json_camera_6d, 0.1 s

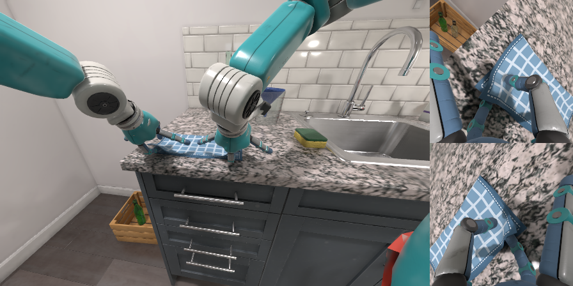R 53 13 399, 14 39 91, -18 92 -36, 20, tips 0 -17 123, 93 0 111, 0 17 122, -96 0 109. L -172 -3 432, 10 39 92, 11 -92 38, 20, tips 0 17 123, 95 0 109, 0 -17 122, -96 0 109. Camera 226, 0 -89 -46
{"right": {"position": [0.053, 0.013, 0.399], "rotation": [0.973, 0.113, -0.202, -0.181, 0.915, -0.360], "gripper": 0.020, "thumb": [0.000, -0.017, 0.123], "index": [0.093, 0.000, 0.111], "middle": [0.000, 0.017, 0.122], "ring": [-0.096, 0.000, 0.109]}, "left": {"position": [-0.172, -0.003, 0.432], "rotation": [-0.989, -0.066, 0.135, 0.113, -0.919, 0.378], "gripper": 0.020, "thumb": [0.000, 0.017, 0.123], "index": [0.095, 0.000, 0.109], "middle": [0.000, -0.017, 0.122], "ring": [-0.096, 0.000, 0.109]}}

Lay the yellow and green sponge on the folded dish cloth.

{"right": {"position": [0.051, 0.014, 0.385], "rotation": [0.973, 0.113, -0.202, -0.181, 0.915, -0.359], "gripper": 0.019, "thumb": [0.000, -0.016, 0.123], "index": [0.096, 0.000, 0.108], "middle": [0.000, 0.017, 0.123], "ring": [-0.096, 0.000, 0.109]}, "left": {"position": [-0.174, -0.004, 0.419], "rotation": [-0.989, -0.066, 0.136, 0.113, -0.919, 0.378], "gripper": 0.019, "thumb": [0.000, 0.016, 0.123], "index": [0.097, 0.000, 0.109], "middle": [0.000, -0.016, 0.123], "ring": [-0.097, 0.000, 0.108]}}
